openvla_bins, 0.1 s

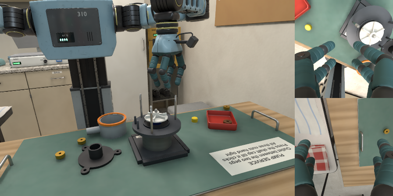R -455 -46 432, 4 94 33, 98 -10 15, 112, tips 19 -66 131, 19 66 131, -19 66 131, -19 -66 131. L 60 -48 558, 4 95 31, -69 26 -68, 31, tips 19 24 131, 19 -23 131, -19 -23 131, -19 23 131. Base. Camera 322, -4 -94 -33

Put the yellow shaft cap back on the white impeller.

128 128 128 128 128 128 255 128 128 128 128 128 128 128 128 128 128 128 128 139 135 142 128 128 128 69 128 128 128 128 128 128 128 128 128 128 128 128 128 128 128
